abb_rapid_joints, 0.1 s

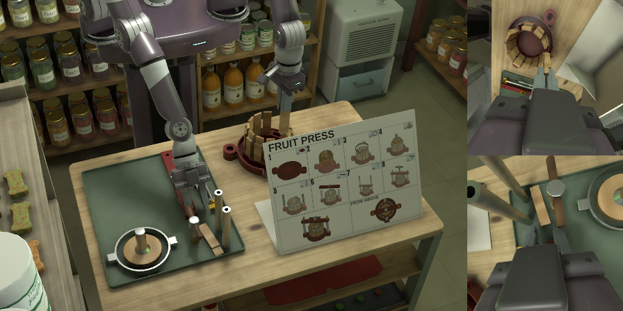R joints -15 39 85 15 103 -8 -91, 602 -71 931, 63 4 -77, 1 -100 -4, 32. L joints 3 36 -1 106 0 40 100, 472 212 1115, -1 0 -100, 97 23 -1, 7. Torso joints 861. Base. Camera 1648 -334 2173, -68 23 -69, 32 95 1
T_ROB_R: MoveAbsJ [-15.4,39.5,85.0,15.0,103.2,-7.9,-90.6], vmax, fine, tool0;
T_ROB_R: g_MoveTo 32.4;
T_ROB_L: MoveAbsJ [3.2,35.7,-1.2,105.5,0.3,40.3,99.6], vmax, fine, tool0;
T_ROB_L: g_MoveTo 7.0;
Set_torso [861.1];
Set_base [0.0,0.0,0.0];

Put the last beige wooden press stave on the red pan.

T_ROB_R: MoveAbsJ [-15.4,41.7,83.3,14.5,103.1,-7.9,-90.5], vmax, fine, tool0;
T_ROB_L: MoveAbsJ [3.2,35.7,-1.3,105.5,0.3,40.4,99.6], vmax, fine, tool0;
T_ROB_L: g_MoveTo 0.0;
Set_base [0.1,0.0,0.0];
